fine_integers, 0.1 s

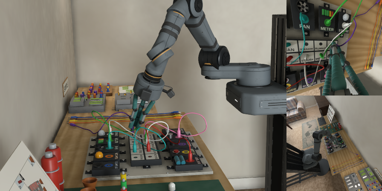R 551 149 80, 32 -27 -91, 70 -59 42, 14. Camera 596 1640 515, -5 -98 -21, -100 6 -3
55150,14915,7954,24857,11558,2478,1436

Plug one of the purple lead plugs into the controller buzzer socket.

55013,14879,7454,24833,11539,2500,0
